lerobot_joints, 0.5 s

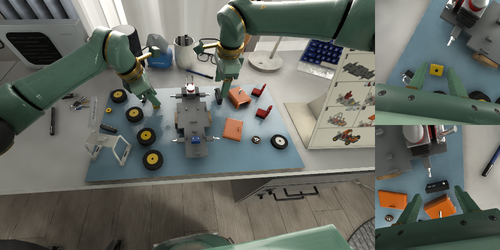R joints 113 32 -107 83 -110 93 -66, 607 -193 75, 0 0 -100, 100 -5 0, 70. L joints 86 20 -71 79 -131 94 -52, 613 37 51, 7 -34 -94, -98 -21 0, 42. Torso joints 180. Base. Head -9 56. Camera 211 -12 459, 55 -9 -83, -16 -99 0
{"right_j1.pos": 113.1, "right_j2.pos": 32.5, "right_j3.pos": -106.7, "right_j4.pos": 82.8, "right_j5.pos": -110.4, "right_j6.pos": 92.9, "right_j7.pos": -66.0, "right_grip.pos": 63, "left_j1.pos": 86.3, "left_j2.pos": 20.3, "left_j3.pos": -71.4, "left_j4.pos": 79.0, "left_j5.pos": -130.9, "left_j6.pos": 93.8, "left_j7.pos": -52.3, "left_grip.pos": 38, "t1.pos": 180.3, "forward.pos": 0.0, "left.pos": 0.0, "turn_left.pos": 0.0, "pan.pos": -9.3, "tilt.pos": 56.0}

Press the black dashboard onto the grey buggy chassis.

{"right_j1.pos": 110.1, "right_j2.pos": 32.2, "right_j3.pos": -106.9, "right_j4.pos": 82.2, "right_j5.pos": -111.4, "right_j6.pos": 90.2, "right_j7.pos": -64.8, "right_grip.pos": 63, "left_j1.pos": 86.3, "left_j2.pos": 20.3, "left_j3.pos": -71.4, "left_j4.pos": 78.9, "left_j5.pos": -130.9, "left_j6.pos": 93.8, "left_j7.pos": -52.4, "left_grip.pos": 38, "t1.pos": 180.3, "forward.pos": 0.0, "left.pos": 0.1, "turn_left.pos": 0.0, "pan.pos": -9.3, "tilt.pos": 56.0}
